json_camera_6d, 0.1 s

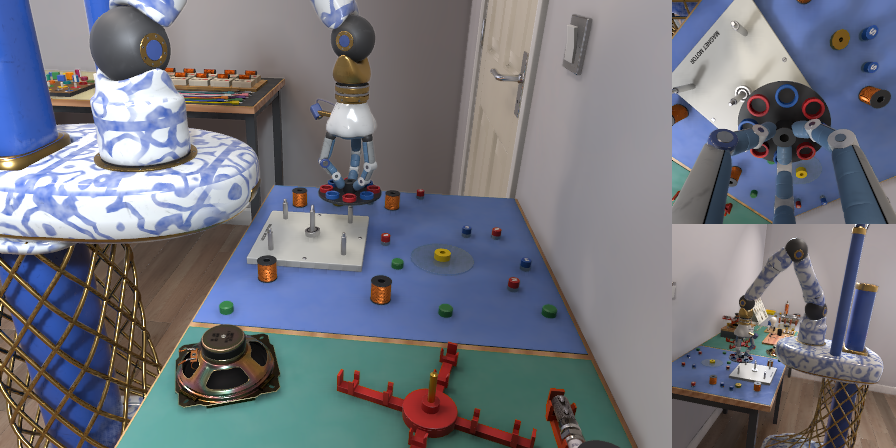R 27 -81 992, -1 90 43, 96 -11 25, 20, tips 0 -18 146, 17 9 146, -14 9 147. Base. Camera 471, 1 -90 -44
{"arm": {"position": [0.027, -0.081, 0.992], "rotation": [-0.274, -0.413, 0.869, 0.962, -0.112, 0.250], "gripper": 0.020, "thumb": [0.000, -0.018, 0.146], "index": [0.017, 0.009, 0.146], "middle": [-0.014, 0.009, 0.147]}, "base": [0.000, 0.000, 0.000]}

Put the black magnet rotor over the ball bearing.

{"arm": {"position": [-0.013, -0.080, 0.973], "rotation": [-0.268, -0.407, 0.873, 0.964, -0.107, 0.245], "gripper": 0.006, "thumb": [0.000, 0.000, 0.136], "index": [-0.006, -0.004, 0.132], "middle": [0.009, -0.005, 0.131]}, "base": [0.000, 0.000, 0.000]}
